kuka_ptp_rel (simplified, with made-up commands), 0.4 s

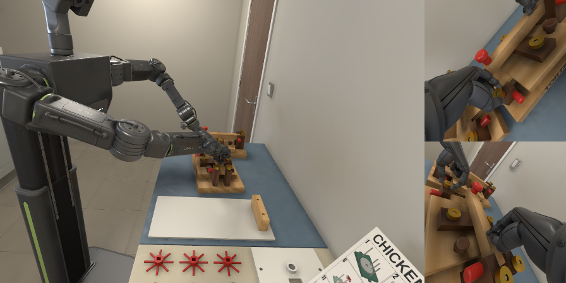R joints 69 -9 -92 48 87 -25 -17, 557 234 970, 11 26 -96, 38 88 28, 0, tips 14 38 98, 22 41 105, 4 31 100, -8 35 51, -18 34 46. L joints 89 84 -125 114 31 -36 72, 434 399 935, 0 0 -100, -99 -12 0, 15, tips 14 -25 104, 22 -53 105, 5 -52 105, -9 -35 47, -18 -35 43. Torso joints 832. Base. Camera 672 -680 1469, -16 90 -41, 97 21 10

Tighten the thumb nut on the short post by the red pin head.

R: PTP_REL {A1 0.01, A2 0.01, A3 -0.03, A4 0.04, A5 -0.05, A6 0.01, A7 0.08}
L: PTP_REL {A1 0.42, A2 0.54, A3 -0.04, A4 -0.90, A5 3.73, A6 2.93, A7 -7.20}
L: GRIP(0.3)
L: SET_index({index_x 0.2, index_y 1.2, index_z -1.1})
